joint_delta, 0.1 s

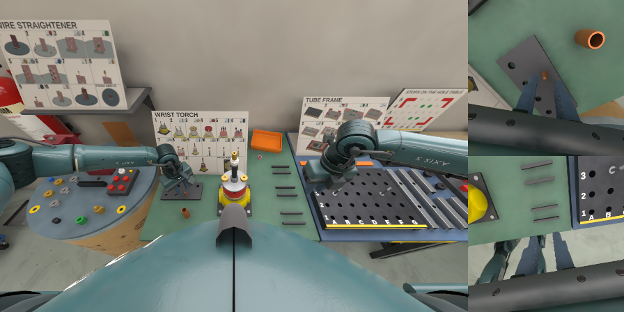R joints 80 66 -93 129 -101 83 61, 344 -243 221, 1 1 -100, 5 -100 -1, 22. L joints 74 43 -109 95 -106 62 -77, 431 212 66, 0 0 -100, -71 71 0, 27. Torso joints 498. Base. Head 0 49. Camera 107 0 643, 66 0 -75, 0 -100 0

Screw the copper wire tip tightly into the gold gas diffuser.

R500500500500500500501500 L482487498473495484493500 E500500
